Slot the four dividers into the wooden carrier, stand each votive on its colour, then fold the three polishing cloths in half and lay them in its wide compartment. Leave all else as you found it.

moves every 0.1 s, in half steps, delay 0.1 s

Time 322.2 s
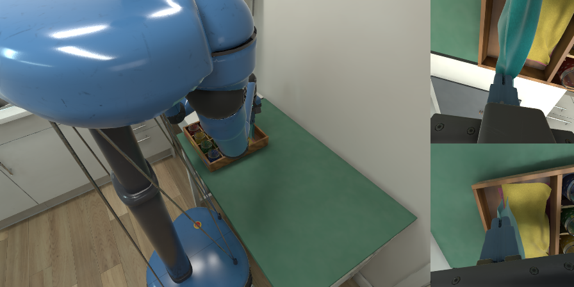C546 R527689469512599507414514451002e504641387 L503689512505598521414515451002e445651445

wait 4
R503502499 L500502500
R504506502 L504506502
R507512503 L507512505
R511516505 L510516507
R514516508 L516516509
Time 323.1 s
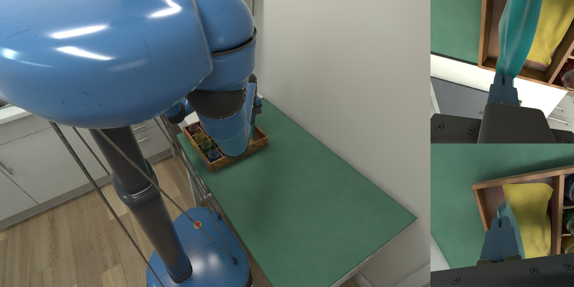C546 R528690469512599506414514451002e504641388 L503690513505598521414514451002e446651445

R517514510 L519514513
R521508511 L520508513
R523504512 L521504511
R523502512 L521502511
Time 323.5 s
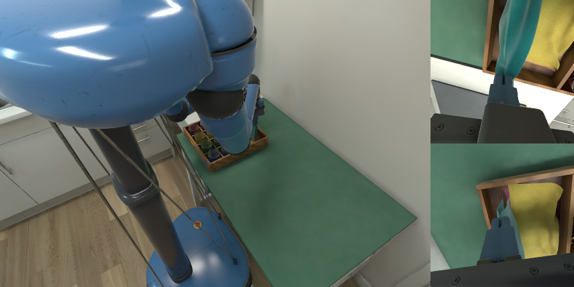C546 R532693471512599506414514451002e506639390 L507693515505598521414514451002e448650448

R523502512 L523502512
R524500510 L523500512
R523500512 L522500514
R521502511 L522502514
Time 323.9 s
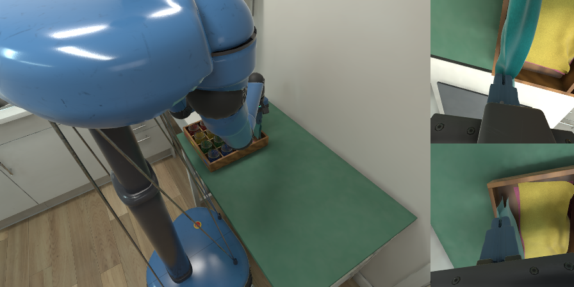C546 R537694474512599506414514451002e508637393 L512694518504598521414514451002e452649451

R521502511 L520502513
R518504508 L517504510
R513506506 L512506507
R500510500 L498510499
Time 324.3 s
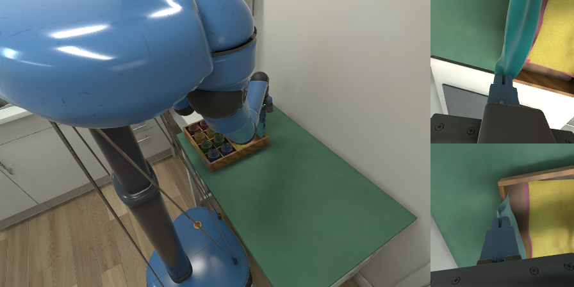C546 R542695477512599507414514451002e511634397 L517695520505598521414514451002e456647454

R486514492 L486512492500500500500
R480514487 L481514489
R480512487 L479514489
R481512489501500498500 L479514489
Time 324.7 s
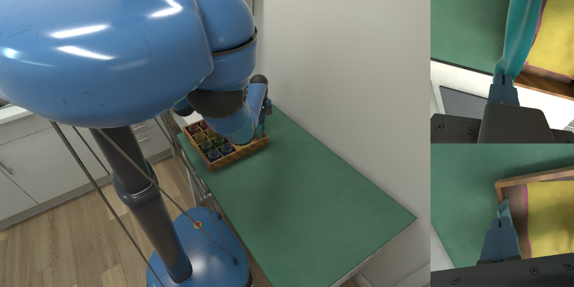C546 R540698476512599507414514451002e510635395 L515697519505598520414514451002e454648453

R481514489 L481514489501500498500
R481514487 L482512492
R481514487 L479512489499502497500
R481512489501500498500 L479512489
